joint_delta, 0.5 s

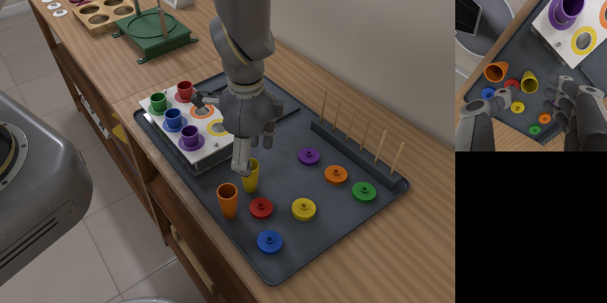R joints 39 44 27 128 -69 20 14, 465 -84 122, 7 3 -100, 91 41 8, 53, tips 0 -40 176, 30 37 178, 0 37 178, -30 37 178. Torso joints 936. Camera 50 -412 690, 50 47 -73, 63 -77 -6

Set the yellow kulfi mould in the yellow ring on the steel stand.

R434537425484454440585501t500500500i500500500m500500500r500500500
